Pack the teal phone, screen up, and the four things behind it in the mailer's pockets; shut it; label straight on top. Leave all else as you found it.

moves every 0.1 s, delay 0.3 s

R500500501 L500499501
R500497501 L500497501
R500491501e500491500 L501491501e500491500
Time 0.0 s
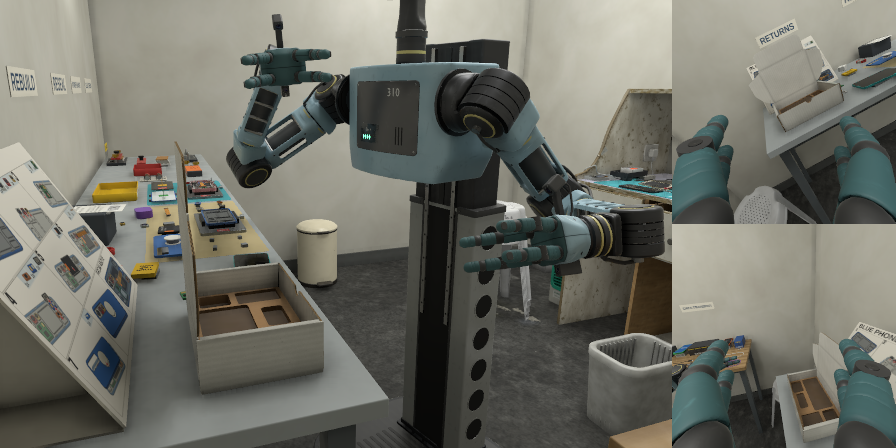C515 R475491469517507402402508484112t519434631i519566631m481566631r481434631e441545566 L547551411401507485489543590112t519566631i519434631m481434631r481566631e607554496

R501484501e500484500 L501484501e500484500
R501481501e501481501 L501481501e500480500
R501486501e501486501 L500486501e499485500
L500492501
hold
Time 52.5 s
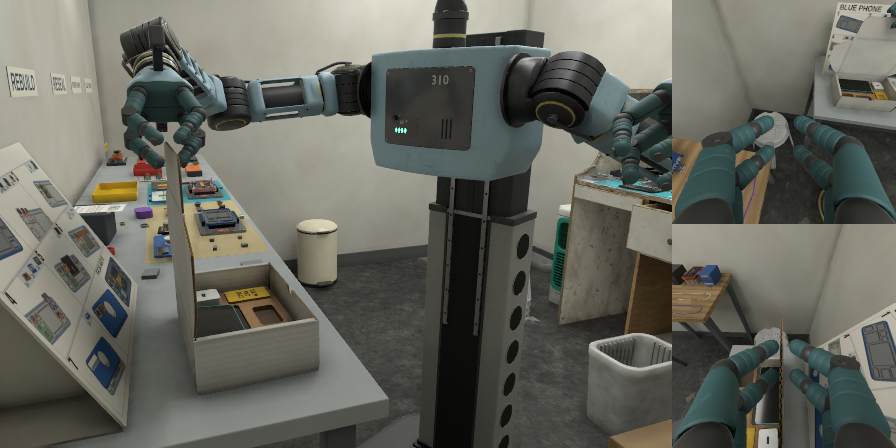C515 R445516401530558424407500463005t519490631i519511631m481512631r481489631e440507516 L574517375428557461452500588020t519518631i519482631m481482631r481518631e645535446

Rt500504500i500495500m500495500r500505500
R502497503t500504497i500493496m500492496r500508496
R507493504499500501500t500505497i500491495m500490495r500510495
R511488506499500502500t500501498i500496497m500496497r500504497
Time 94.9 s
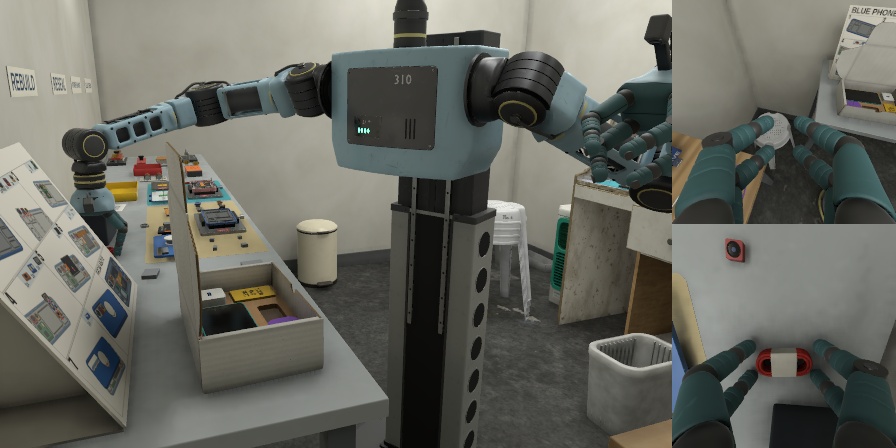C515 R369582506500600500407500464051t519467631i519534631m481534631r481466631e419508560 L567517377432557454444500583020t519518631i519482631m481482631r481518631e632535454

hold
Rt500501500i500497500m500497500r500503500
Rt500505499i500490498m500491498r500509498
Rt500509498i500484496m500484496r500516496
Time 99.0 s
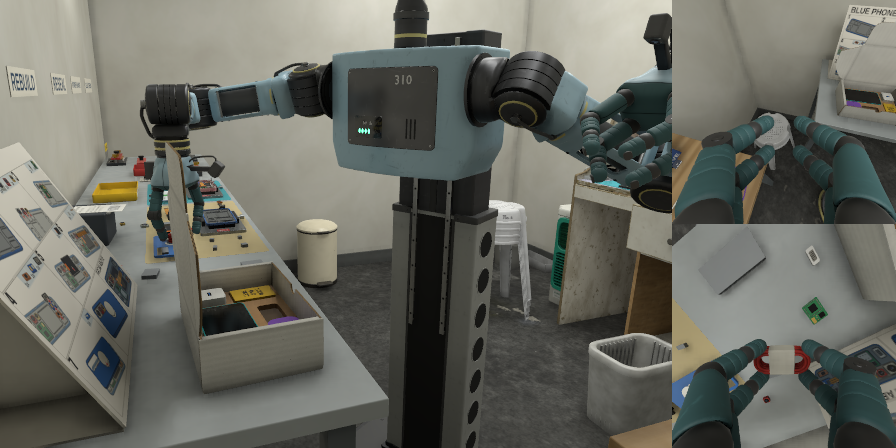C515 R426561469500600500481500402035t519474631i519526631m481524631r481475631e418510544 L566517376431558455446501584020t519518631i519482631m481482631r481518631e633535451

Rr500500501 B489558433
B489561430
B489562429
B490559432
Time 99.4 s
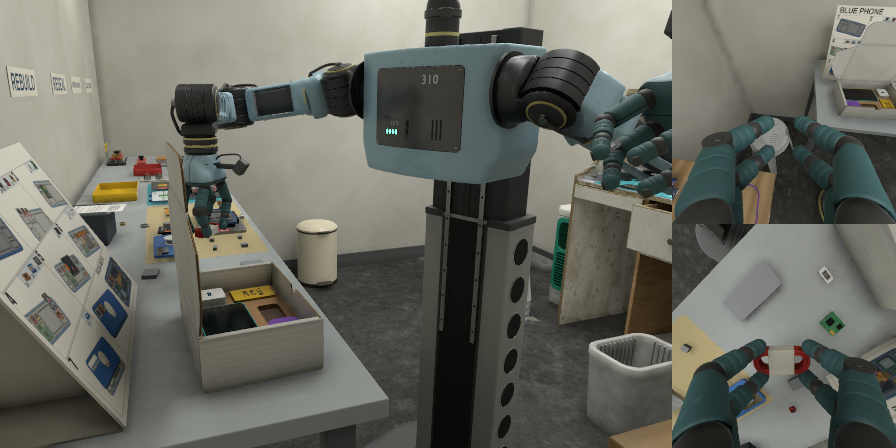C515 R440560477500600500465500406035t519474631i519526631m481524631r481475630e444510553 L562517361425557467460500592020t519518631i519482631m481482631r481518631e640535425

Ri500499500 B490553438
B492544448
B493534460
B495522475
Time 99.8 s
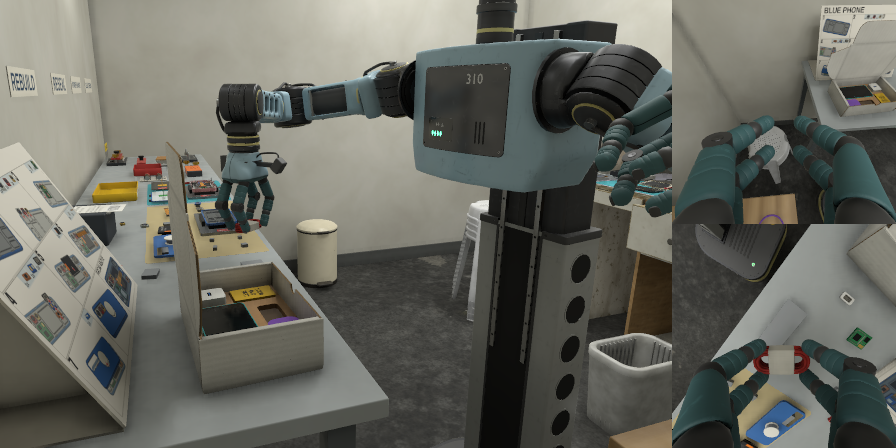C515 R457560483500600500447500415036t519474631i519526631m481525631r481475631e476510557 L554517346420557483479500598020t519518631i519482631m481482631r481518631e643535393

B498509489
hold
hold
hold
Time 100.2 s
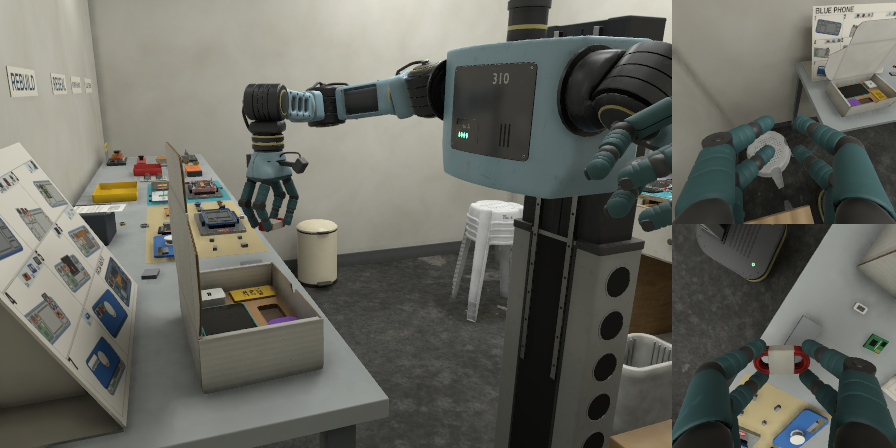C515 R465560485500600500440500420036t519474631i519526631m481525631r481475631e490510558 L550517340419557490488500599020t519518631i519482631m481482631r481518631e642535380

hold
hold
hold
hold
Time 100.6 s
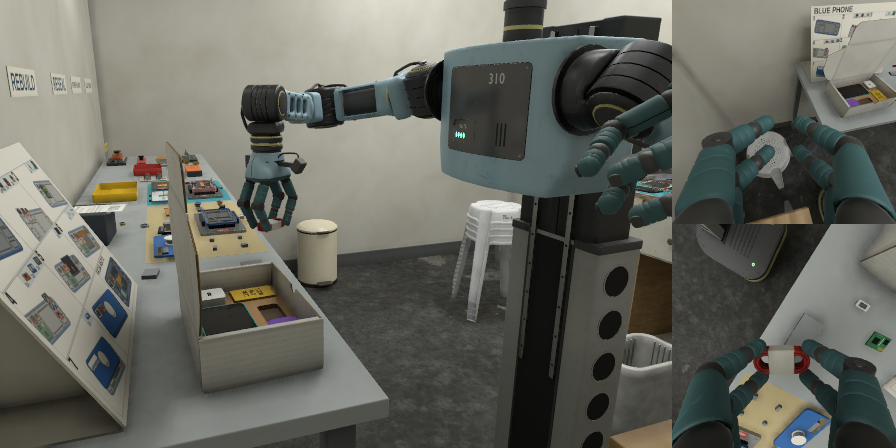C515 R464560486500600500440500420036t519474631i519526631m481525631r481475631e489510558 L549517341419557490487500599020t519518631i519482631m481482631r481518631e642535380

hold
R502499491500496500500 L493505504500504501500t500495500i500505500m500505500r500495500
R504498478500490500500 L484511507501508502500
R506495458500482500500 L470521513501515504500t500494500i500505500m500505500r500495500
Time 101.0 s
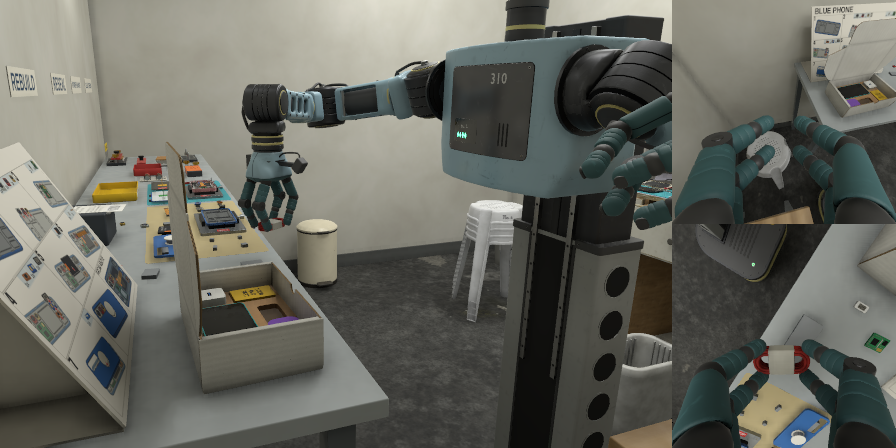C515 R464560486500600500440500420036t519474631i519526631m481525631r481475631e489510557 L549517341419557490488500599020t519518631i519482631m481482631r481518631e642535380

R508493442500476500500 L457528517502520506500t500494500i500505500m500505500r500495500
R509491429499471500500 L449534520502524507500t500494500i500505500m500505500r500495500
R511491423499469500500 L444537522502526508500t500494500i500505500m500505500r500495500
R512492420499468501500e481499426 L443539523502527508500t500495500i500505500m500505500r500495500
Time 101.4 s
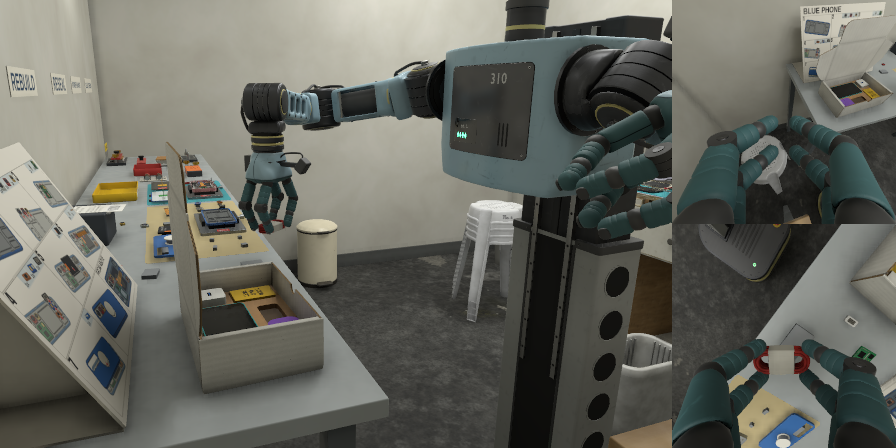C515 R465559473500600501456501410036t519474631i519526631m481525631r481475631e484512549 L539523344416554504503499600006t519510631i519488631m481488631r481512631e640535378

R513495419499467501500e487496422 L442539524502528509500i500505500m500505500r500495500
R512498418499466501500 L441539525502528508500t500496498i500506498m500506498r500494498
R511502419499466500500 L441538526501527507500t500487494i500519491m500518491r500482491
R510507423499466500500 L441536530498526503500t500492496i500511495m500510495r500490495
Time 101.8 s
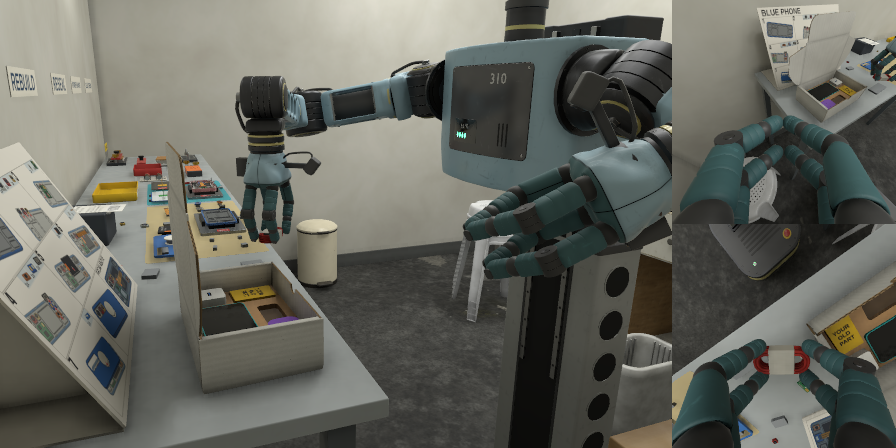C515 R468557451500600501484501401036t519474631i519526631m481525631r481475631e478512526 L524534351416547526529497596000t519506632i519492632m481493631r481507631e633536369

R509511430499467500500 L442532534495524499500t500496499i500506498m500505498r500495498
R507513446499473501500 L446526536490521493500t500497499i500505498m500504498r500496498e438474458
R505514462498481501500 L450520537486518488500m500504498r500496498e431489471
R503511479498488501500 L452515541481517484500t500497498i500505497m500504498r500496498e421503484
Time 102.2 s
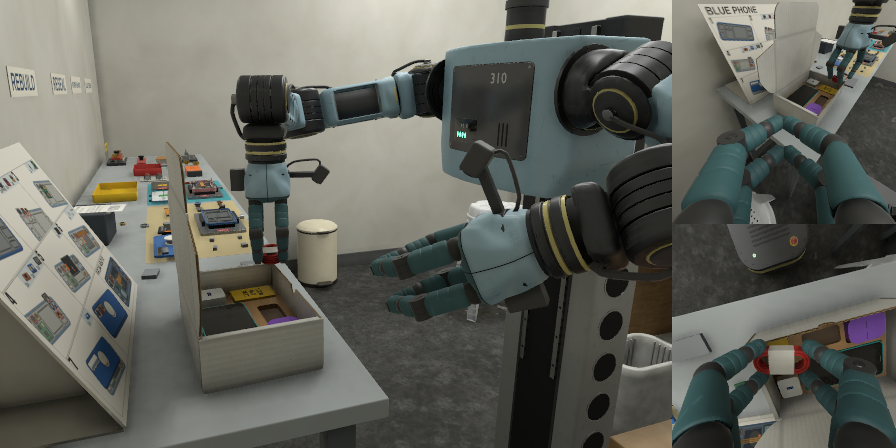C515 R472559424501600501525501403036t519474631i519526631m481525631r481475631e479511502 L502546362427544552558499582000t519505631i519493632m481494631r481506631e618531355

L450511547478516480500e408511496
L448508552475516478500
L447506553473515477500i500505498m500504498r500496498
L453504548475513480500t500498499
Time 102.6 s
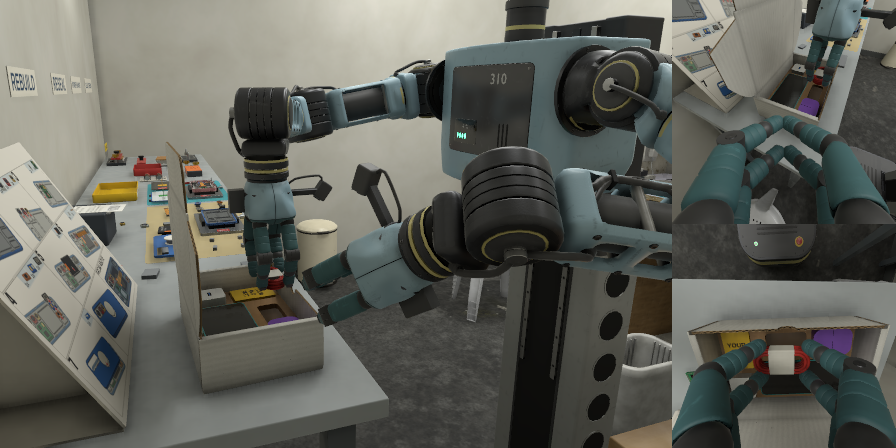C515 R473562416500600500537500407036t519474631i519526631m481525631r481475631e482512493 L489552372443561556571501571000t519505631i519493631m481494631r481506631e596531348

R501500501 L463502539479510484500i500504498
L477500526485506489500
L489498515
L496498507
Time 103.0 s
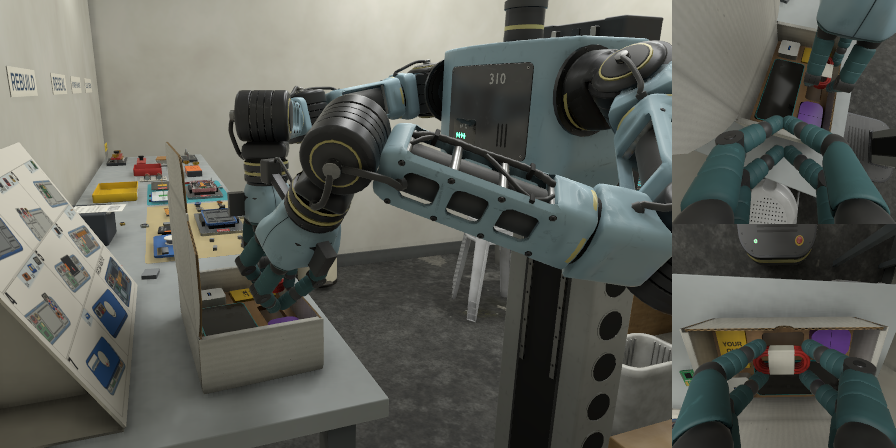C515 R472563416500600500538500408036t519474631i519526631m481525631r481475631e482512493 L475555386468584544581500559000t519505631i519492631m481494631r481506631e566531353

R501499501 Lr500497498
Lm500503498
hold
hold
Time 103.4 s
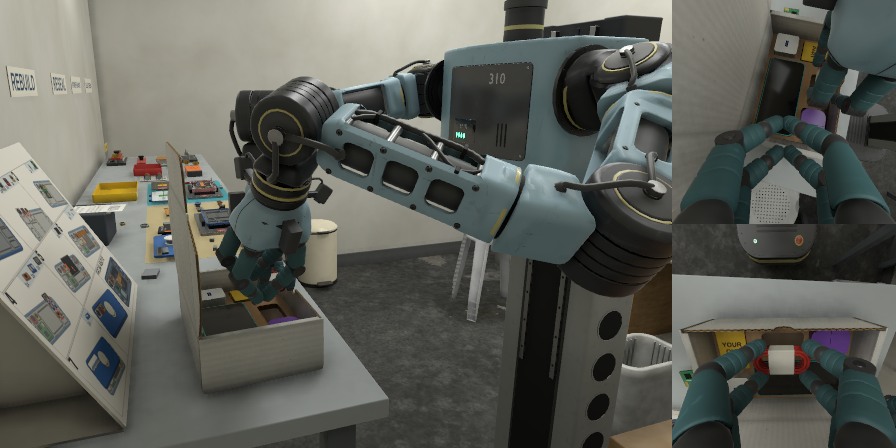C515 R473563416500600500538500407036t519474631i519526631m481525631r481475631e482512493 L472555390474588539582500557000t519505631i519492631m481494631r481506631e558529356

hold
hold
R501499502
hold
hold
Lt500498499
R500500502
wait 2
R501506501 L501506501i500503498
R501514500 L501513501500501500500
R501520500500499500500 L501518500
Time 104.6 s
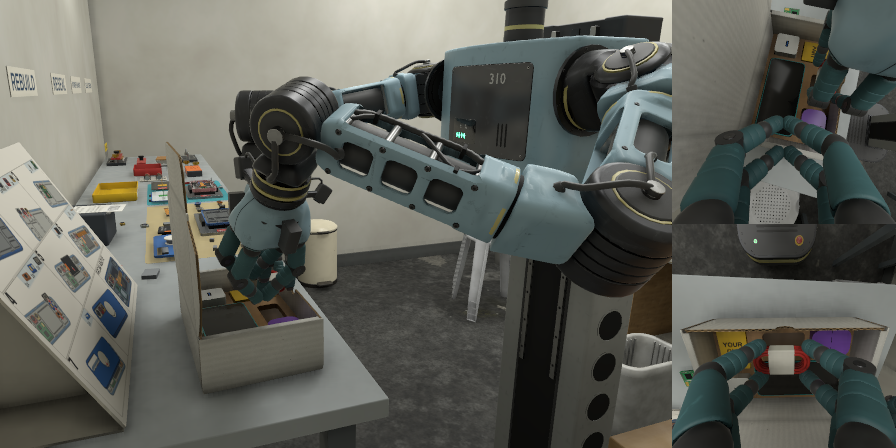C515 R472563417500600500538500407036t519474631i519526631m481525631r481475631e482512493 L472555390473588539582500557000t519505631i519492631m481493630r481507630e558529356

R501523500 L501519500
R501523501 L501517500
R501521501t499500500 L501514501
R501515501t499498500i500501500m500502500r500498500
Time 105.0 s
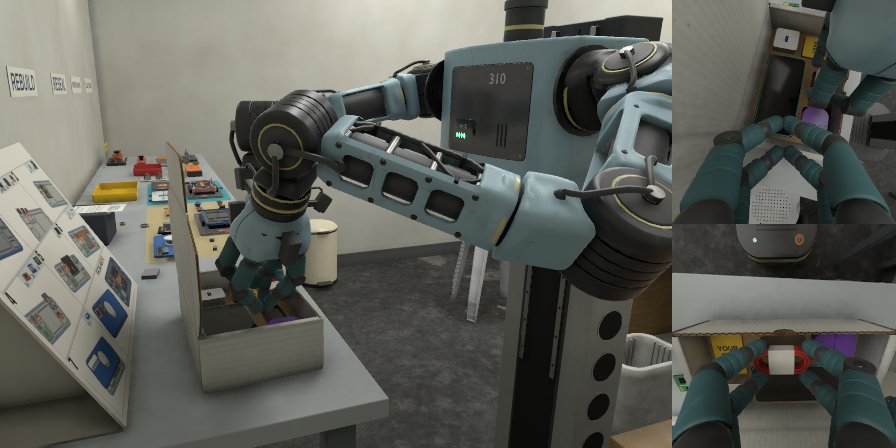C515 R472568416500600500538500408036t519474631i519526631m481525631r481475631e483514493 L472560389474588539583500556000t519505631i519492630m481493630r481507630e559531356

Rt499495500i500504500m500505500r500495500
Rt499493500i500507500m500508500r500493500
Rr500493500
Rt499494500r500492500 L501503501
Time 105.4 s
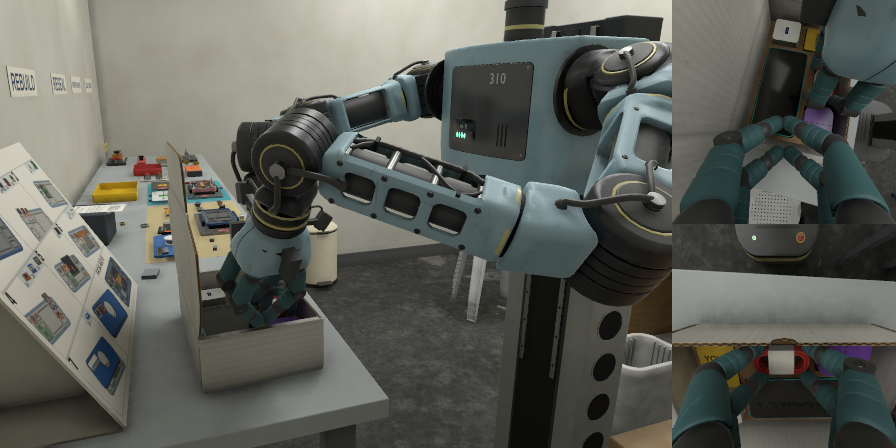C515 R473573416500600500539500408038t519473631i519527631m481527631r481474631e483517492 L472562389474588539583500556000t519505631i519492630m481493630r481506630e560532356

Rt499494500r500492500
Rt499495501r500492500
Rt499498500r500496500
Rt500501500
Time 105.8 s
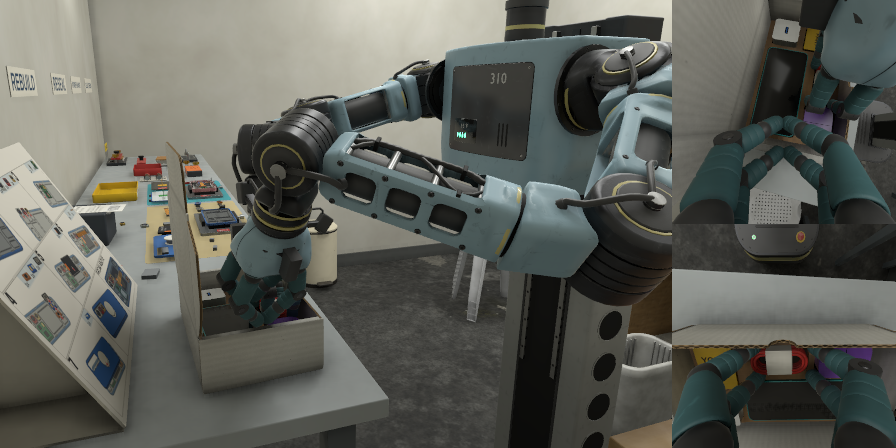C515 R473574416500600500539500408049t519467631i519532631m481533631r481468631e484517492 L472562389474588539583500556000t519505631i519492630m481493630r481506630e560532356

Rt500503500i500495500m500495500r500505500
Rt500507499i500489498m500489498r500513498
Rt500511498i500483496m500483497r500519497
Ri500489498m500490498r500513498
Rt500496501i500509501m500509501r500492501
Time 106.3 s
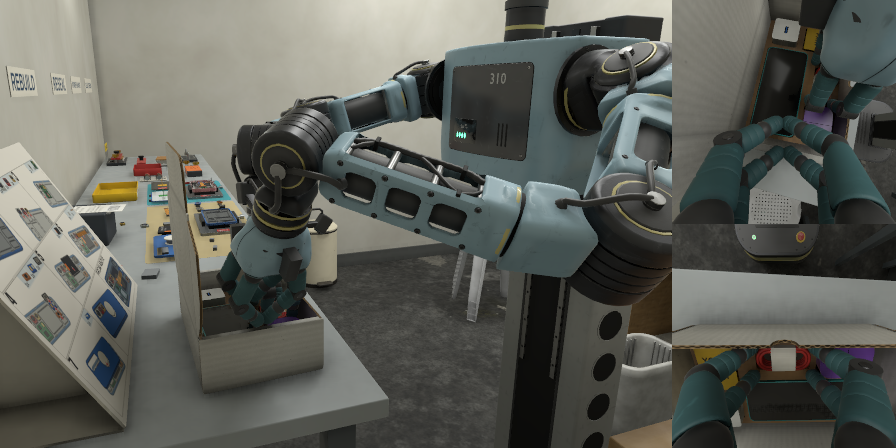C515 R473574416500600500539500408045t518468631i519529631m481529630r481468631e483517492 L472562389474588539583500556000t519505631i519492630m481493630r481506630e560532356

Rt500491502i500515502m500515502r500486502
Rt500490502i500517502m500514502r500484502
Ri500508501m500506501
Rt500498500i500501500r500499500 Lm500503499
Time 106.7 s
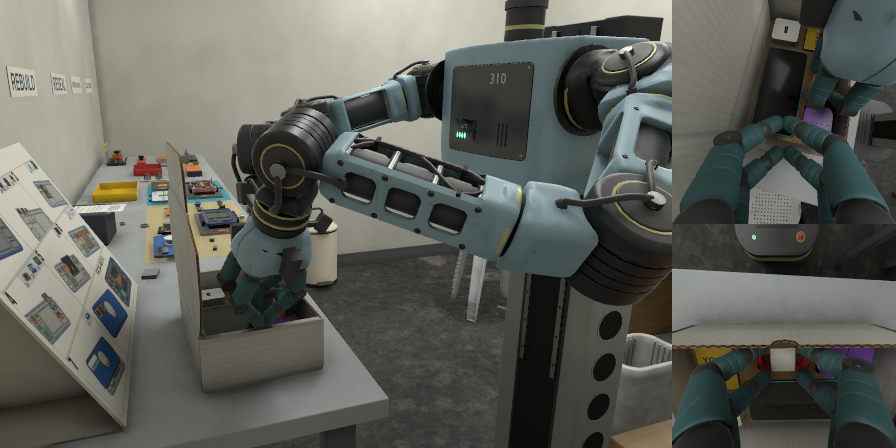C515 R473574416500600500539500408042t518470631i519528630m481528630r481472630e483517492 L472562389474588539583500556000t519505631i519492630m481493630r481506630e560532356

Rm500499500 Lr500498499
Rm500499500r500503500
Rt501501500
Rr500502500
R500500500 L501503501
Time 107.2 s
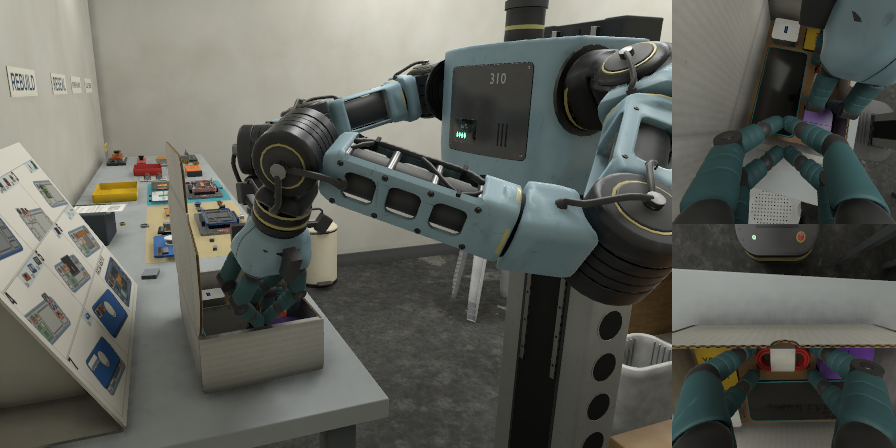C515 R473574416500600500539500408051t519466631i519534631m481533631r481466631e483517492 L472562389474588539583500556000t519505631i519492630m481493630r481506629e560532356

Rt500501500i500499500
hold
Rt500502500
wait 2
Rt500505500i500495500m500495500r500505500
R500500501
Rt500502500i500497500m500497500r500503500
Rt500506498i500491498m500491498r500509498
hold
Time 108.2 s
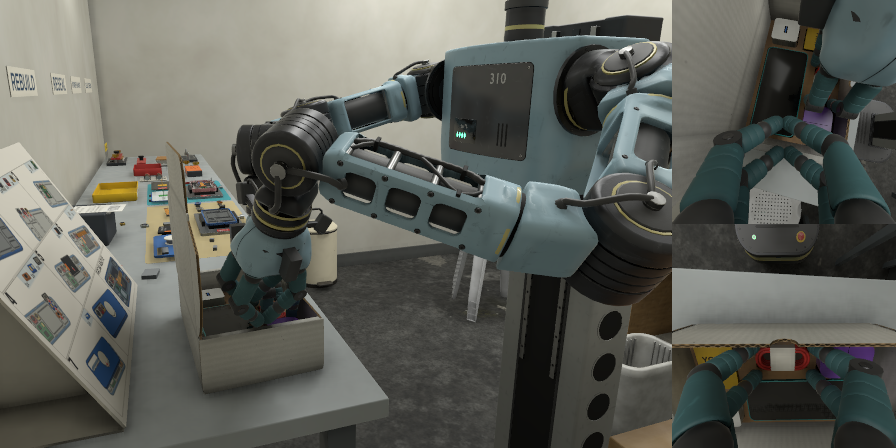C515 R473574416500600500539500408043t519470631i519529631m481530631r481470631e484517492 L472562389474588539583500556000t519505631i519492630m481493630r481506629e560532356

Rt500507499i500491498m500491498r500509498
R500500500t499505500i500493499m500493499r500507499
R499500500t499503500i500496500m500497500r500504500
R498501499t500500501i500500501m500501501r500500501 Lm500502500
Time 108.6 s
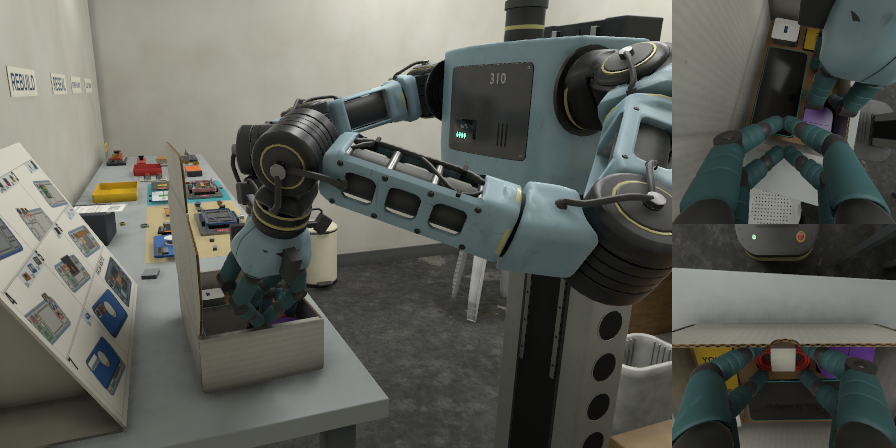C515 R473574416500600500539500408033t519474630i519524630m481523629r481476630e484517492 L472562389474588539583500556000t519505631i519492630m481493630r481506629e560532356

R497501499t500499500i500502501m500503501r500498501
R497501498i500503501m500504501r500497501
R496501498t500499500i500504501m500504501r500497501 Lm500502499
Rt500498501r500496501
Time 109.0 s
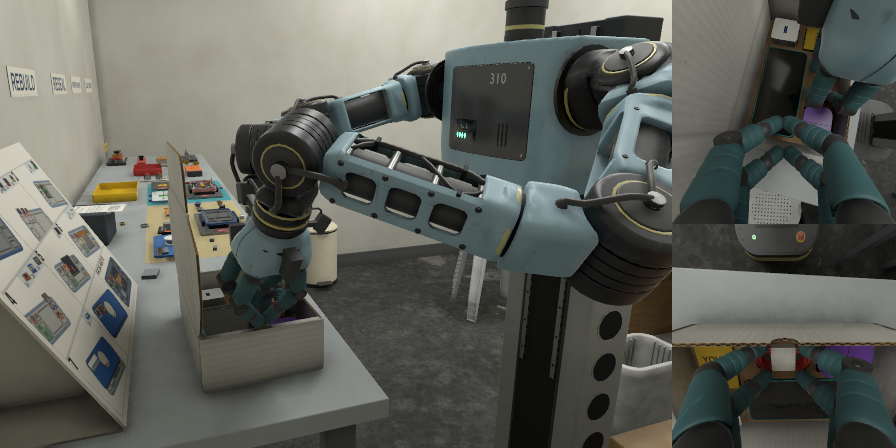C515 R472574416500600500539500408030t519475631i519522630m481521630r481478630e484517492 L472562389473588539583500556000t519505631i519492630m481493630r481506629e560532356

R497501499m500503501
Ri500505501
Rr500498500
hold
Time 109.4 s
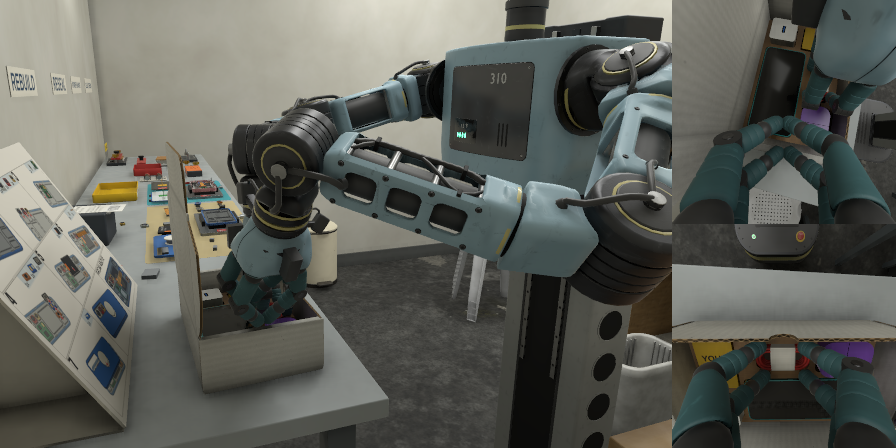C515 R472574416500600500539500408031t519474631i519522630m481525631r481476631e484517491 L472562389474588539583500556000t519505631i519492630m481493629r481506629e560532357

hold
Rm500501500r500499500
hold
Lm500503500
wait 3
R498501499
hold
hold
Lm500503499
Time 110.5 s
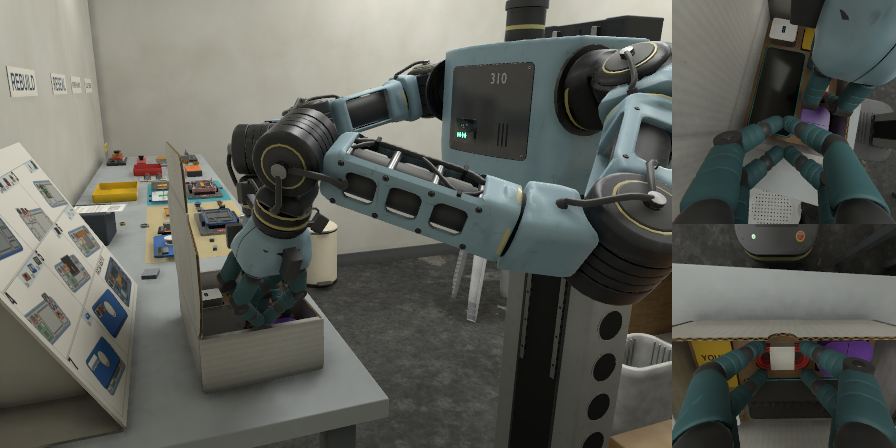C515 R472573415500600500539500408033t519474631i519524630m481527631r481473631e484517491 L472562389473588539583500556000t519505631i519492630m481493630r481506629e560532357

Rt499502500i500499500m500497500r500502500
Li500504499
hold
hold
Rr500501500
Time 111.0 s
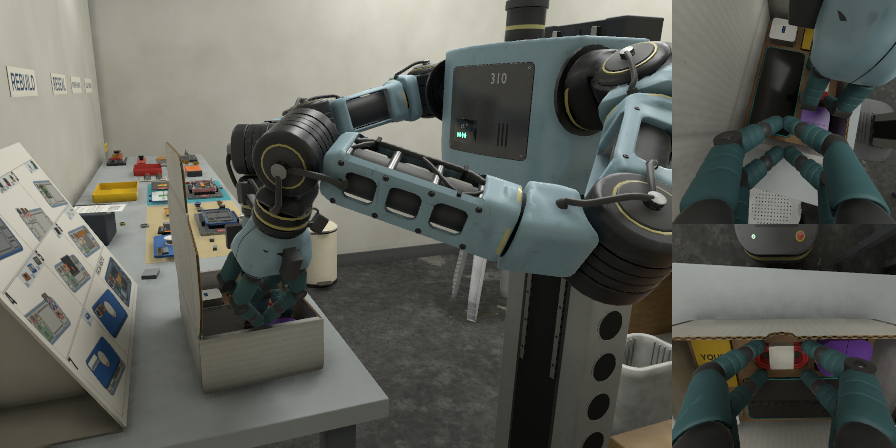C515 R471573415500600500539500408036t519474631i519526631m481526631r481474631e484517490 L472562389473588539583500556000t519505631i519492630m481493630r481506629e560532357

Li500504498
hold
hold
R499501500
R500501499
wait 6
Lt500499499
hold
hold
R500501501m500501500r500499500
Rt499499500i500502500m500503500r500497500 Lt500498499
Rt499496500i500505500m500506500r500494500
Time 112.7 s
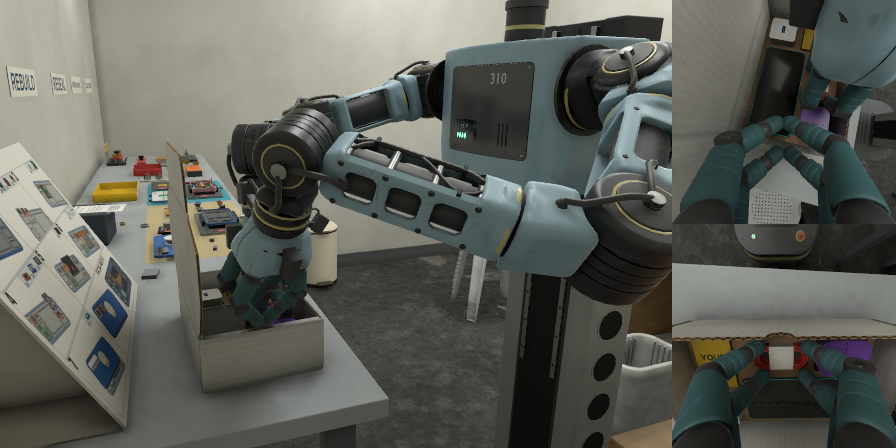C515 R472573415500600500539500408035t519474631i519525631m481524631r481476631e484517490 L472562389474588539583500556000t519506630i519493630m481493630r481506629e560532357

R500501502i500506500m500506500r500494500
Rt500496500m500505500
R501499503t500494500i500504500m500505500r500495500
R501491502t500494500e497492501
R501480502500500500500t500505500i500494500m500493500r500506500e497489501
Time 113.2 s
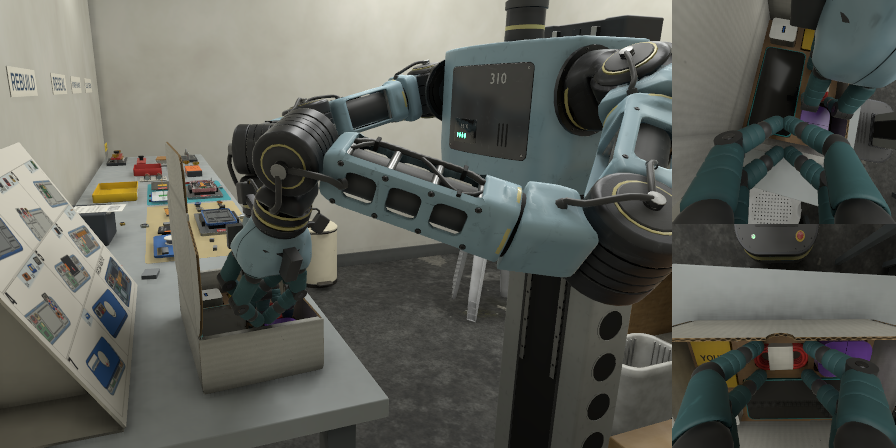C515 R472574415500600500539500408042t519471631i519529631m481529631r481471631e484517491 L472562389474588539583500556000t519506630i519493630m481493630r481506629e560532357

R499469502500502500500t500512500i500488500m500488500r500512500e496484501
R498462504500504499500t500512500m500488500 Lr500497500
R494463509499510497500t500503500i500499500m500498500r500502500
R489467515498517494500t500505499i500494499m500492498r500507498
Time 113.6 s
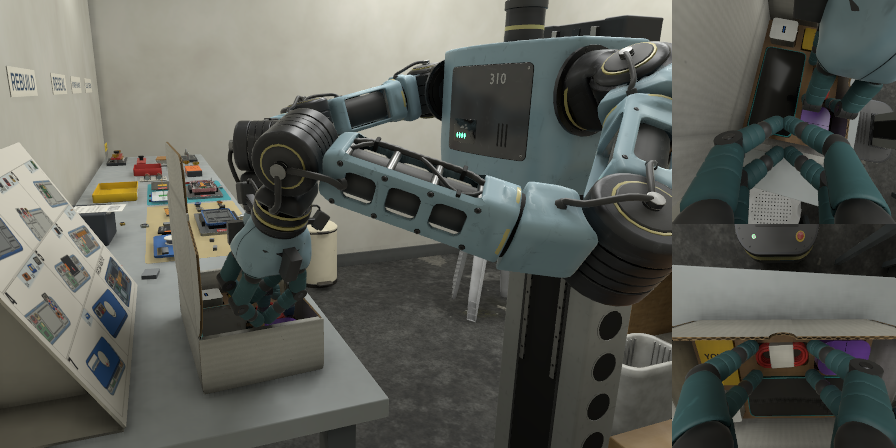C515 R472570416500600500539500408044t519469631i519529631m481529631r481470631e483514492 L472562389474588539583500556000t519506630i519493630m481493629r481507629e560532356

R483471523496526491500t500504500i500496500m500497500r500504500
R478472530495533489500t500504499i500495499m500494499r500506499 L500502501
R475471534495538488500t500507498i500490497m500490497r500510497 L500495501500502500500t500503500i500499499m500499500r500502500
R474471536495540487500t500501500i500498500m500498500r500501500 L500485501500506500500t500510501i500492501m500492501r500509501
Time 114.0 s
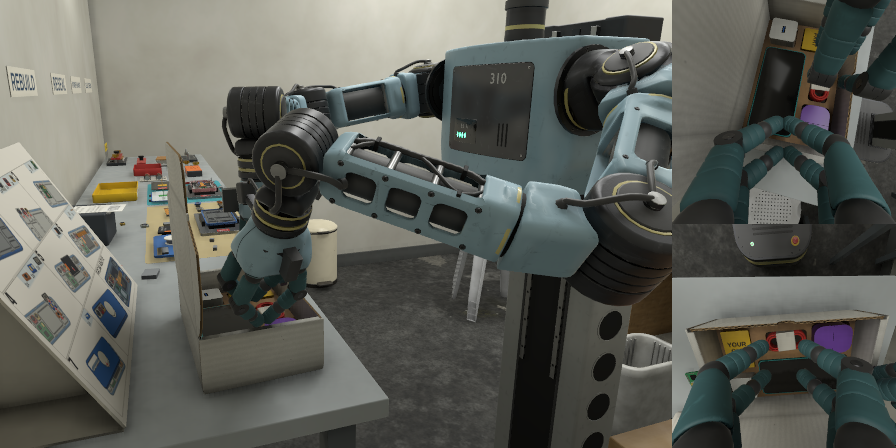C515 R470559418503600498527497404027t519479631i519521631m481520631r481479630e481511496 L472562389474588539583500556000t519506630i519493630m481493630r481506630e560532356

R474471536495540486500t500504499i500494498m500494498r500506498 L501473499500512500500t500514501i500487501m500487501r500513501
R474470537495540486500t500498501i500504502m500505502r500496502e495496539 L502462496500517500500r500512501
R475470537495541486500e496494538 L505457488500516500500i500493500r500507500
R474470537495541487500i500504502 L507454479500512500500t500502500i500498500m500498500r500503500
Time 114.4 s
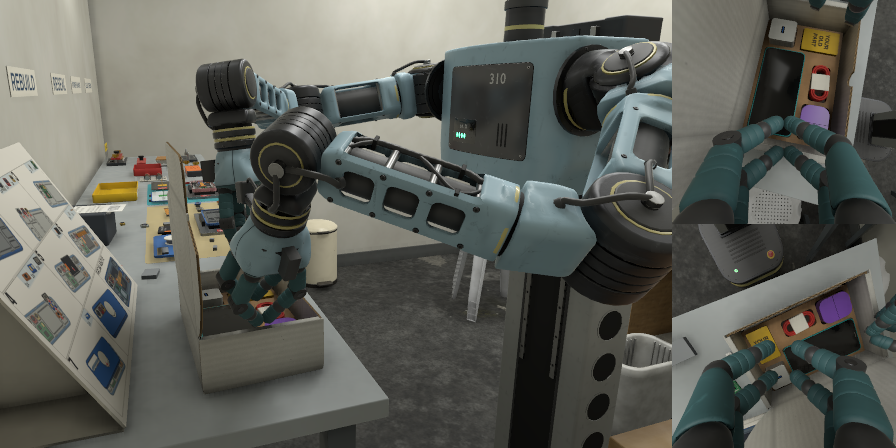C515 R462551428514598489487491401015t519484630i519515629m481513629r481486629e478510507 L472560389475588540585500553006t519511631i519489630m481490630r481510630e559530356

R474470536495541487500t500499501 L509452469
R475471535495540487500 L511450463t500499500
R476473534495538488500 L510453463i500501500r500499500
R478475531495535488500 L507458466
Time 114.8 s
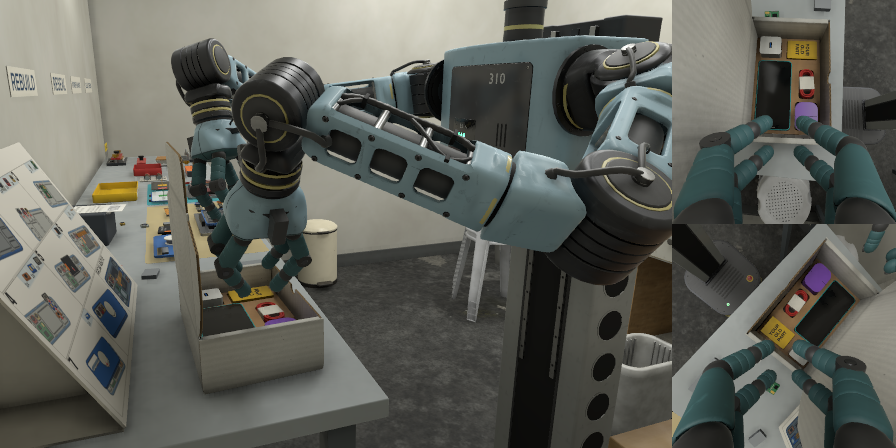C515 R454541439520595476445490417019t519482631i519517631m481517631r481483631e477509520 L473548385482588543592500540023t519520631i519480631m481481631r481519631e555524355

R477478523496529490500 L499467473t500499500
R474481514497523493500 L490474478i500501500m500501500
R469485501498515495500 L478482482
R464488490499509497500 L469487485
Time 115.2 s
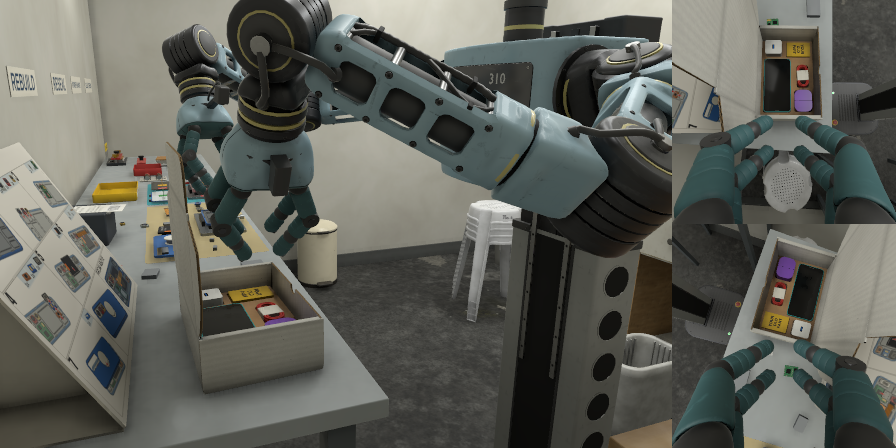C515 R446533448520590462416496446019t519482631i519518631m481518631r481483631e477508529 L476534374482588543592500538022t519519631i519481631m481481631r481519631e555517353

R467493484 L467493490
R473499483500502500500 L471499495
R485508483 L479509503
R495517483 L485519510
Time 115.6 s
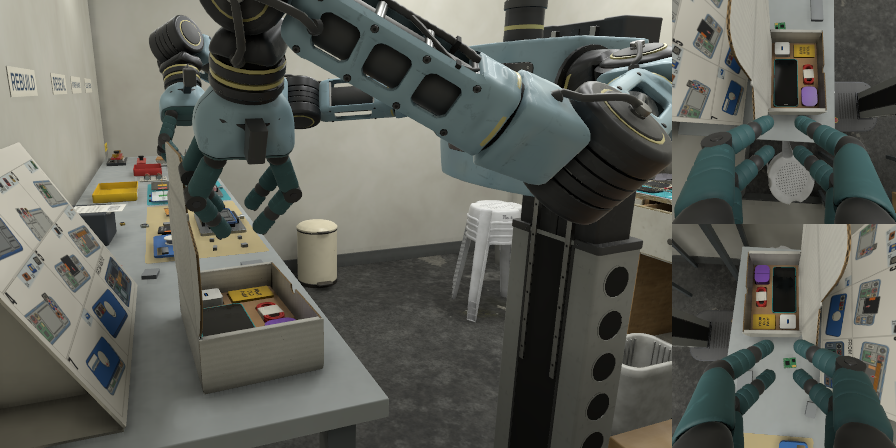C515 R436528449519588457408501461019t519482631i519518631m481518631r481483631e476504522 L469528368483588544592499538020t519518631i519482631m481482631r481518631e546509358

R502525482 L490526515
R506531483 L493530516
R507530484 L494529515
R507526487 L496525514500500501500
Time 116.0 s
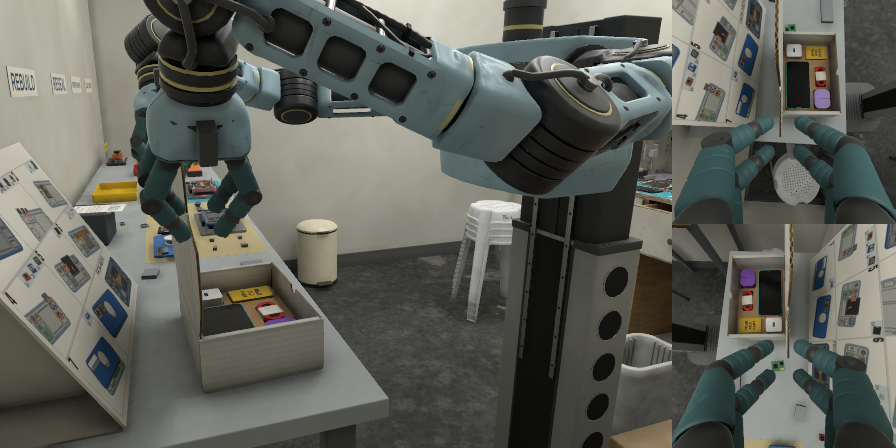C515 R431532442519588457408501462019t519482631i519518631m481518631r481483631e476504515 L461532369483588543592499538020t519518631i519482631m481482631r481518631e542508362

R505518492 L498517510
hold
L501504503
hold
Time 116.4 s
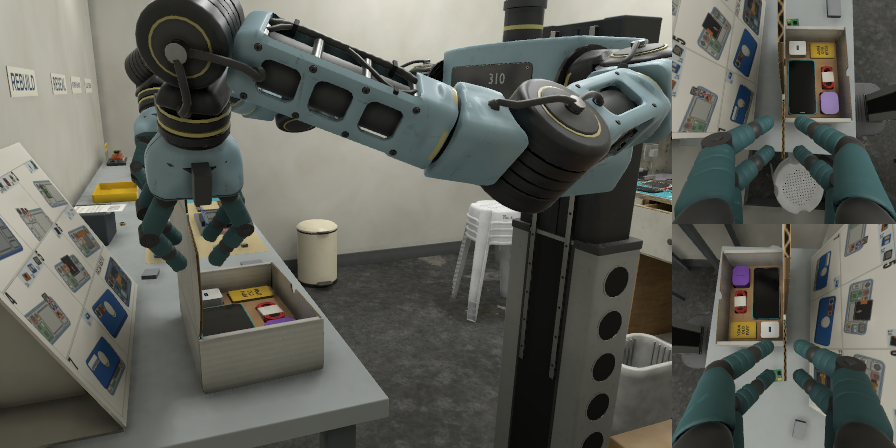C515 R432540438518588457408501462019t519482631i519518631m481518631r481483631e477508514 L459540373482588543592500538020t519518631i519482631m481482631r481518631e542513363

L501500501
hold
hold
hold
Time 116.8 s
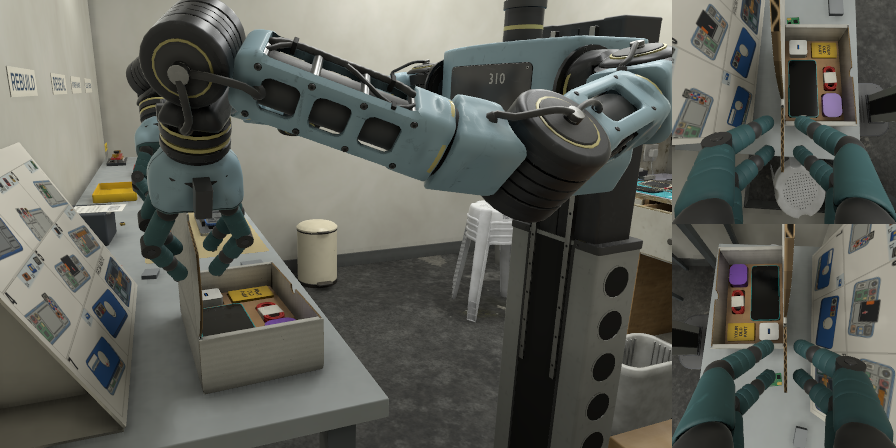C515 R433541437518588457408500462019t519482631i519518631m481518631r481483631e477509514 L459541374482588543592500538020t519518631i519482631m481482631r481518631e542514363

hold
R502499501
R503499501
hold
R502499501
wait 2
Rt500505500i500495500m500495500r500504500 Lt500495500i500505500m500504500r500496500
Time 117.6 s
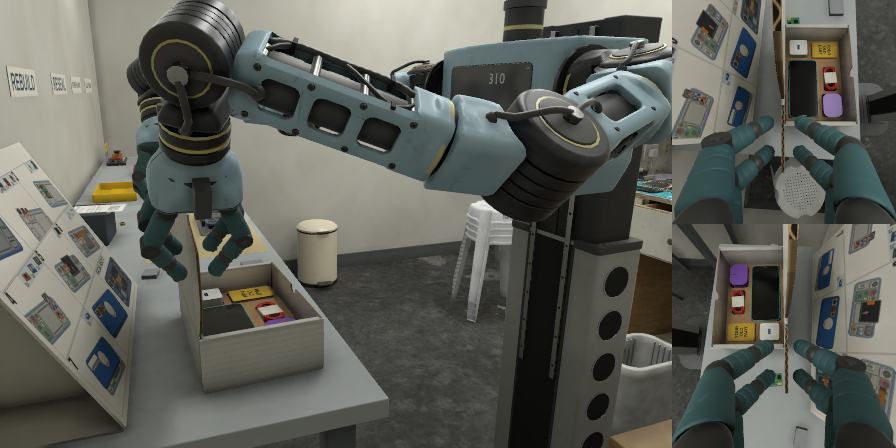C515 R433541437518588457408500462019t519482631i519518631m481518631r481483631e477509514 L459541374482588543592500538020t519518631i519482631m481482631r481518631e542514363

hold
Rt500506500i500495500m500495500r500504500 Lt500495500i500505500m500504500r500496500
Rt500506500i500495500m500495500r500504500 Lt500495500i500505500m500504500r500496500
Rt500506500i500495500m500495500r500504500 Lt500495500i500505500m500504500r500496500
Rt500506500i500495500m500495500r500504500 Lt500495500i500505500m500504500r500496500
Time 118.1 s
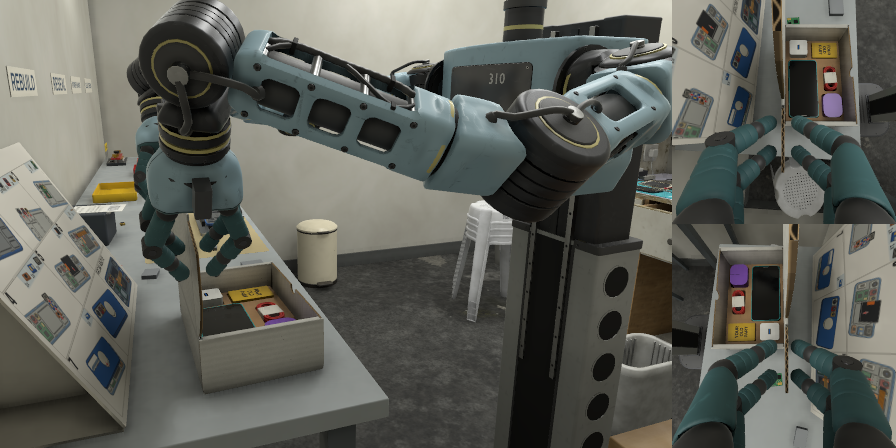C515 R433541437518588457408500462010t519487631i519514631m481514631r481486631e477509514 L459541374482588543592500538012t519514631i519486631m481485631r481515631e542514363

Rt500505500i500495500m500495500r500504500 Lt500495500i500505500m500504500r500496500
Rt500501500i500497500m500494500r500504500 Lt500495500i500505500m500504500r500496500
Ri500500499m500500499r500504500 Lt500500499i500501500m500504501r500496501
Ri500500499m500501499r500502500 Lt500501499m500504500r500496500
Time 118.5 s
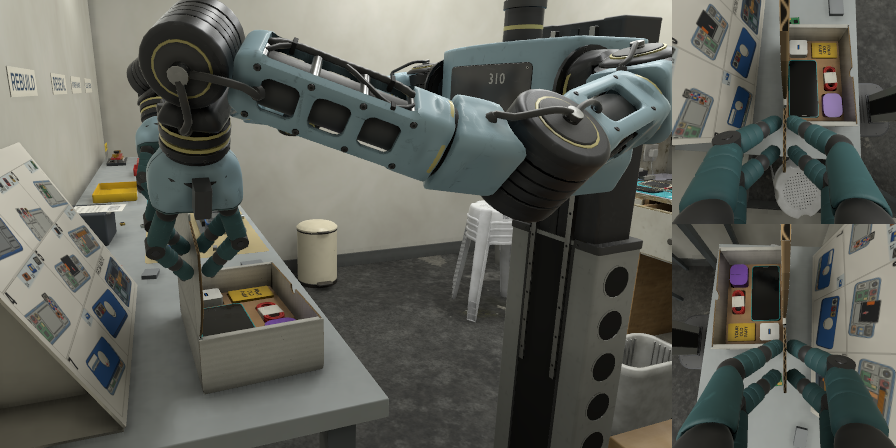C515 R433541437518588457408500462000t519493632i519509631m481509631r481490631e477509514 L459541374482588543592500538001t519508631i519491631m481489631r481511631e542514363

Rt500506498i500493497m500494497r500504498 Lt500498499i500502499m500501500r500499500
Rt500509496i500488495m500487495r500508496 Lt500493498i500507497m500504497r500496497
Rt500511495i500484493m500484493r500511494 Lt500490497i500512495m500509495r500491495
Ri500485494 Lt500490496i500515493m500513494r500487494
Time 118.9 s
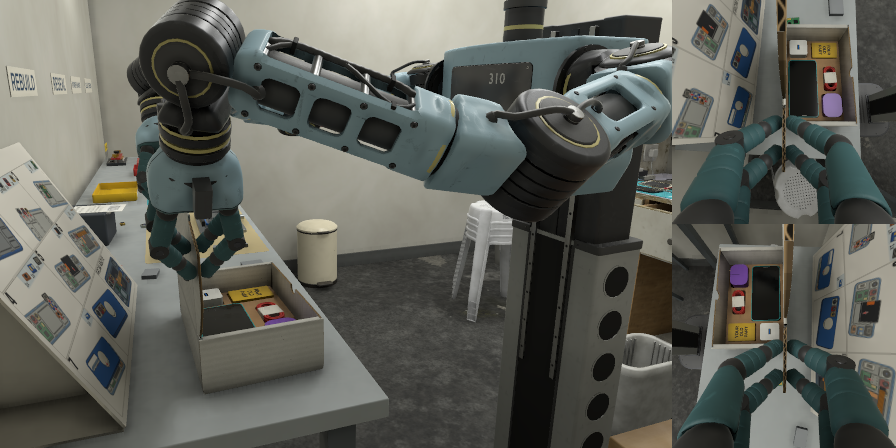C515 R433541437518588457408500462000t519493632i519510631m481509631r481492631e477509514 L459541374482588543592500538001t519509631i519491632m481492632r481508632e542514363

R503499501500503500500r500511495 L503499501500497500500r500488495
R504499502500509500500i500486494m500487494e500501511 L504499502500491500500r500489495
R507499502500517500500e500504520 L506499504500483500500e515508488
R510499503500526500500e501506528 L509499505500474500500m500512494e522514484
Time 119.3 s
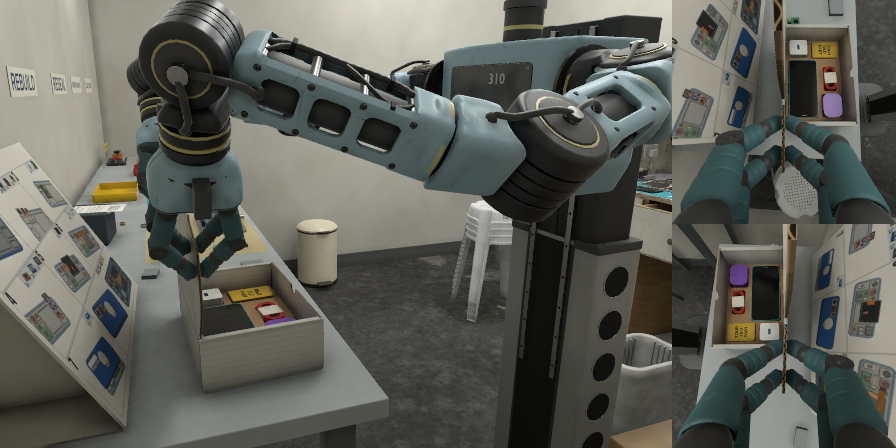C515 R433541437518588457407500462000t519494631i519508631m481507631r481493630e477509514 L459541374482588543592500539000t519506631i519492631m481492631r481507630e542514363

R512499503500532500500 L511499507500468500500e526516483
R514499502500536500500 L511499509500464500500e526516485
R514499501500538500500 L511499510500462500500
R514499499499539500500 L510499511501461500500
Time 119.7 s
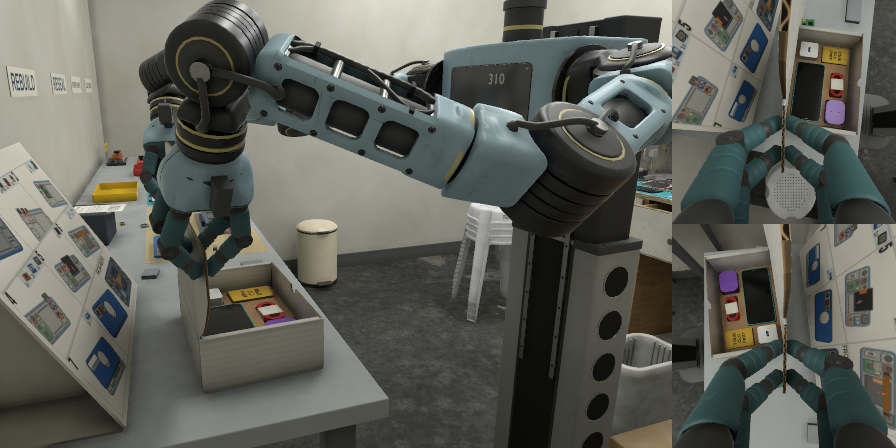C515 R435541438507589454401500484000t519494631i519508631m481507631r481493630e477511522 L460541375473588538581500558000t519507631i519493631m481492631r481507630e548518358

R514499498499539500500 L509500512501461501500
R514500497499540500500 L508500512501461501500
R514500496498540501500 L507500513500461502500
R514500495498540502500 L506500514500460503500
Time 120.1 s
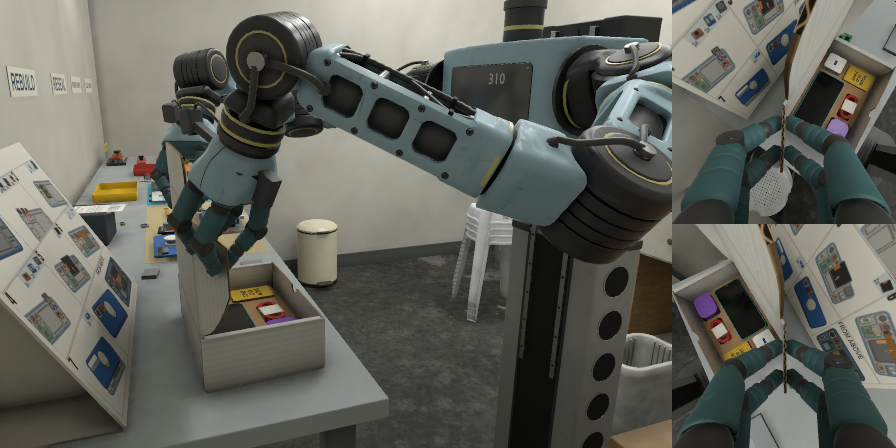C515 R438541438488589455403499525000t519494631i519508631m481507631r481493630e478512529 L463541377460588523551501586000t519507631i519493631m481492631r481506630e555522354

R515501495497539503500 L507501515500460504500
R515502494496539504500 L507502516500461506500
R517503495494538507500 L508503516500462509500
R519505496492537510500e499505485 L510505517499463513500
